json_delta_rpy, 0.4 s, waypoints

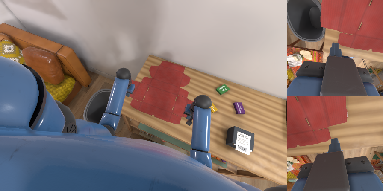R 426 -159 99, 0 0 -100, -5 -100 0, 0. L 450 259 100, 0 0 -100, -6 -100 0, 0. Base. Camera 90 21 898, 43 15 -89, 33 -94 0

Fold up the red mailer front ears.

{"right": {"position": {"x": 0.2, "y": -0.1, "z": -30.0}}, "left": {"position": {"x": 0.2, "y": -0.1, "z": -29.9}}, "base": {"forward": 0.1, "left": 0.1, "turn_left": 0.0}}
